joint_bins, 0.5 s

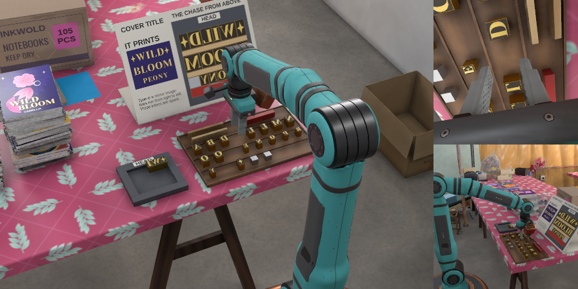R joints 3 -7 120 1 67 87, 553 -20 61, 0 1 -100, 100 1 0, 35. Camera -857 647 1378, 69 -29 -66, -40 -92 -1

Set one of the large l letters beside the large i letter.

136 129 128 128 127 120 80
